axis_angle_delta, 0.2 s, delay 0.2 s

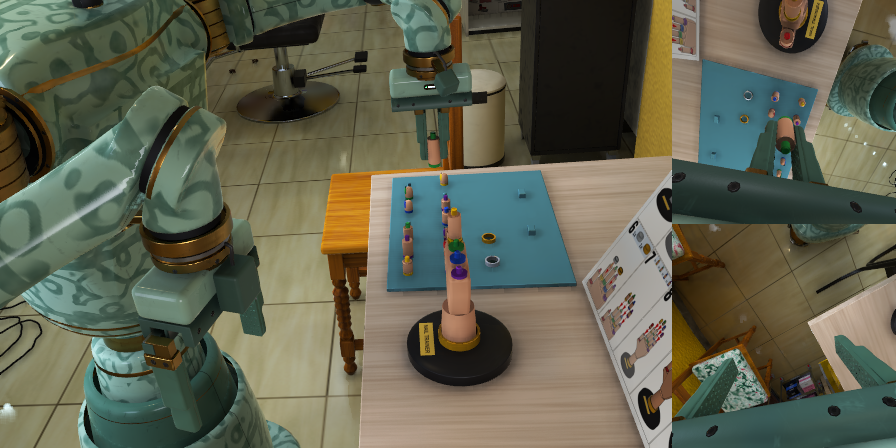R 440 -363 1044, 0 0 -100, 0 100 0, 110. L 489 175 994, 1 0 -100, -96 -29 -1, 17. Base. Camera 741 -744 1463, -36 77 -52, 93 36 -11

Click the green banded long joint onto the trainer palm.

right position: 0.0 0.0 0.0; rotation: 0.92 -0.39 -0.04 0.1
left position: 4.0 -8.7 1.7; rotation: -0.53 -0.53 0.67 0.7; gripper: 0.0
base: 0.0 0.0 0.0
